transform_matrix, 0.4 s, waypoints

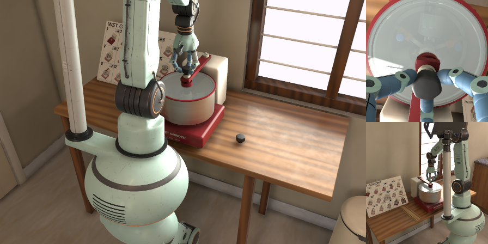R 332 22 280, 0 0 -100, 35 94 0, 29, tips 0 -23 146, 19 11 146, -19 11 146. Base. Camera -790 -527 979, 71 36 -61, 44 -90 -2
matrix: -0.936 0.353 0.002 0.332 0.353 0.936 -0.005 0.022 -0.004 -0.004 -1.000 0.280; gripper: 0.029; thumb: 0.000 -0.023 0.146; index: 0.019 0.011 0.146; middle: -0.019 0.011 0.146
base: 0.000 0.000 0.000

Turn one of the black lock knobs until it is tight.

matrix: -0.298 0.955 0.004 0.330 0.955 0.298 0.000 0.022 -0.002 0.004 -1.000 0.281; gripper: 0.015; thumb: 0.000 -0.003 0.136; index: -0.004 -0.002 0.132; middle: 0.004 -0.003 0.131
